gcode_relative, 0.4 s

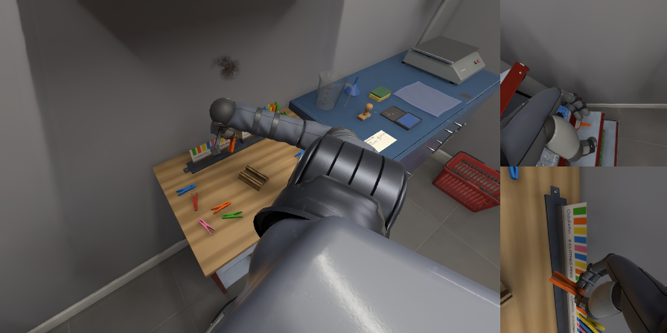R 444 -512 128, -22 -60 -77, 95 6 -31, 8, tips 15 37 123, 23 61 125, 7 60 125, -10 41 58, -21 40 52. L 551 350 211, 0 0 -100, -98 -19 0, 36, tips 15 -21 124, 24 -72 125, 6 -73 125, -10 -40 66, -21 -39 60. Base. Head -58 52. Camera 90 -64 664, 33 -53 -79, -85 -53 0

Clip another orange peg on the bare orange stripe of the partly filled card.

T1 G91 G1 X18.2 Y-37.1 Z37.2 A-33.2 B-8.5 C-8.5 S0.0
T1 M100 (ring) -1.0 0.7 -0.5
T1 M100 (little) -0.3 0.8 -1.0
T2 G91 G1 X0.0 Y0.0 Z0.0 A0.0 B0.0 C0.0 S36.2
